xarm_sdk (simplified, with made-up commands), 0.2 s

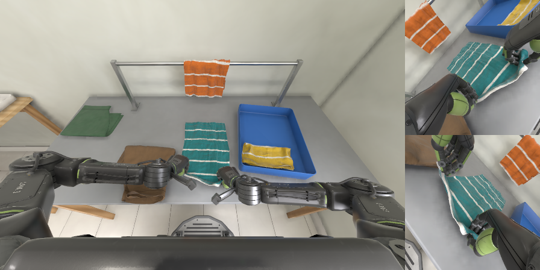R 315 -93 13, 0 1 -100, 94 34 1, 10, tips 17 41 119, 21 64 123, 4 69 124, -13 70 122, -27 72 110. L 340 85 65, -2 1 -100, -94 35 3, 0, tips 15 -48 121, 22 -55 125, 4 -56 124, -12 -52 122, -28 -54 109. Base. Head 0 52. Camera 98 0 651, 61 0 -79, 0 -100 0
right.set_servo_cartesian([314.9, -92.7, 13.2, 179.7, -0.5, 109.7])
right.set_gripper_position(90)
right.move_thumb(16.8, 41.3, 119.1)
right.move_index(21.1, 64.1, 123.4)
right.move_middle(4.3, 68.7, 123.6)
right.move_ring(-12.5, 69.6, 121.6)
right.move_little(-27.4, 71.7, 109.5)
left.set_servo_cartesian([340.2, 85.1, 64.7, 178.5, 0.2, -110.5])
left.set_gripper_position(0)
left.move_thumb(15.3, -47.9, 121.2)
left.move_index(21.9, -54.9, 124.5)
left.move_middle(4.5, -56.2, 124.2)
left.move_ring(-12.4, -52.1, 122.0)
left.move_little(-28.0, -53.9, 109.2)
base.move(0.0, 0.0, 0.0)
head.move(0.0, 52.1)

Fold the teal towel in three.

right.set_servo_cartesian([313.8, -92.7, 10.5, 179.9, -0.5, 109.7])
right.set_gripper_position(5)
right.move_thumb(16.8, 46.3, 118.1)
right.move_index(20.1, 58.1, 122.4)
right.move_middle(4.3, 63.7, 123.6)
right.move_ring(-12.5, 64.6, 121.6)
right.move_little(-27.4, 66.7, 109.5)
left.set_servo_cartesian([339.6, 85.0, 64.9, 178.6, 0.2, -110.5])
left.move_thumb(17.5, -57.5, 116.4)
left.move_index(20.8, -46.7, 121.2)
left.move_middle(3.9, -53.9, 123.0)
left.move_ring(-12.4, -52.0, 122.0)
